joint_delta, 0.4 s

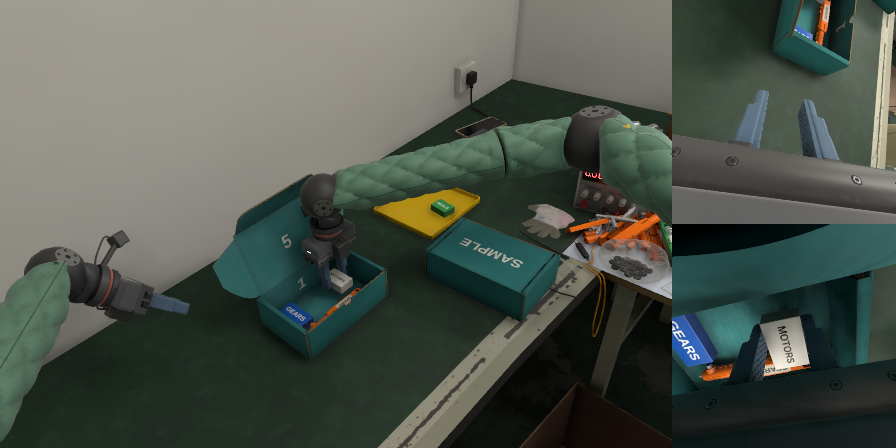R joints 82 35 -93 87 83 -82 48, 861 -156 793, 0 0 -100, 8 -100 0, 35. L joints 84 39 -91 73 132 -73 -52, 909 163 906, -19 -69 -70, -94 -8 34, 32. Torso joints 598. Base. Camera 158 338 1557, 65 -48 -59, -65 -76 -10

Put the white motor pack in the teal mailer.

R488495490490489518495515 L499500500500500501499500 T502 B500500500
